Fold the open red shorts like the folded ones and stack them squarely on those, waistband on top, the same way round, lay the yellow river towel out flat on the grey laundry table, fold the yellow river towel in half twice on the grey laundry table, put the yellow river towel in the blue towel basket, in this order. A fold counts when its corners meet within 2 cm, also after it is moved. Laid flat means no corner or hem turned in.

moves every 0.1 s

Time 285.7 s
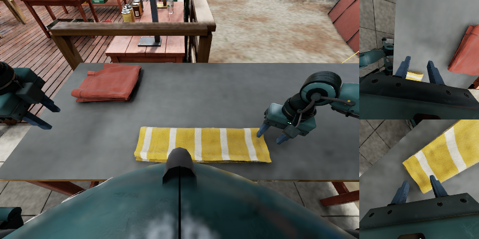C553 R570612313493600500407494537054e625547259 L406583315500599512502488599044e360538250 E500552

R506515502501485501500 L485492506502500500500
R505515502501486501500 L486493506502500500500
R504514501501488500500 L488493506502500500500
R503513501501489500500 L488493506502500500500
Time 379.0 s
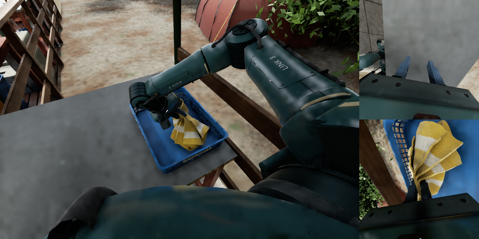C548 R500611353559574531434567466010e534537338 L365578263492598516456482588044e368539181 E472548

R495501499
R495502498
R495502498
R495502498
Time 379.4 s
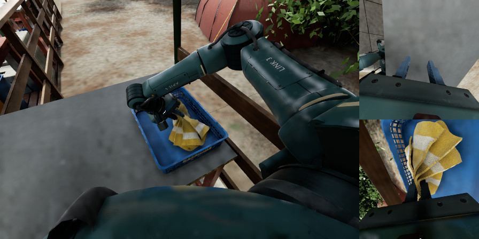C548 R497611352559574531434567466010e532537338 L365578263492598516456482588044e368539181 E472548

R495502499
R494502499
R494502499
R495502499
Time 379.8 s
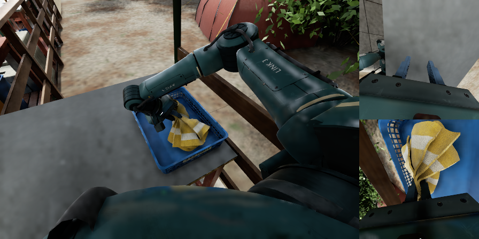C548 R495612352559574531434567466010e530538338 L365578263492598516456482588044e368539181 E472548

R495502499500500500500
R494502499499500501500
R494502500
R495502500
